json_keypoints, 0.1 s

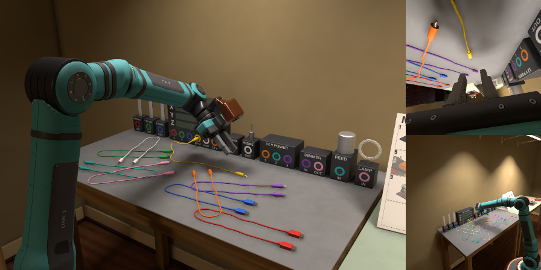R 726 159 85, 23 -67 -70, 94 33 0, 28. Camera 23 -783 561, 50 80 -34, 84 -54 -3
{"arm": {"points": [697.5, 239.2, 169.7, 702.9, 150.9, 85.2, 748.4, 166.7, 85.3]}}

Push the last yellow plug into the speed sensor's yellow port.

{"arm": {"points": [703.2, 227.4, 157.6, 704.0, 139.1, 72.8, 750.3, 152.5, 72.9]}}
